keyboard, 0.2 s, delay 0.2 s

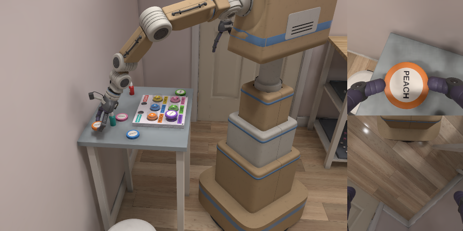R 269 621 1646, 1 100 -2, -84 0 -54, 126, tips 0 -74 146, 0 74 147. L -331 739 1065, -48 87 -14, -27 0 96, 49, tips 0 34 134, 0 -31 134. Base. Camera 1559, -1 54 84, 100 2 0

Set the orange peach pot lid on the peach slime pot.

L> d38 r15 w15 q1 x15
